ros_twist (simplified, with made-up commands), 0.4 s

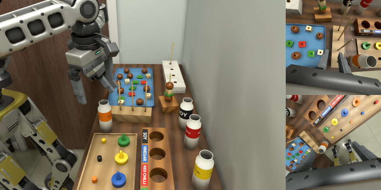R 497 -100 260, 1 9 -100, -24 -97 -9, 110. L 443 130 122, 58 1 -82, 2 -100 0, 28. Base. Camera 743 -558 551, -21 82 -53, 97 25 0

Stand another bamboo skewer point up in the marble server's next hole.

right_twist: {linear: {x: 0.000, y: 0.000, z: 0.000}, angular: {x: 0.00, y: 0.00, z: 0.00}}
right_gripper: {position: 0.110}
left_twist: {linear: {x: -0.014, y: -0.052, z: 0.001}, angular: {x: 0.00, y: 0.00, z: -0.03}}
left_gripper: {position: 0.028}
cmd_vel: {linear: {x: 0.000, y: 0.000}, angular: {z: 0.000}}
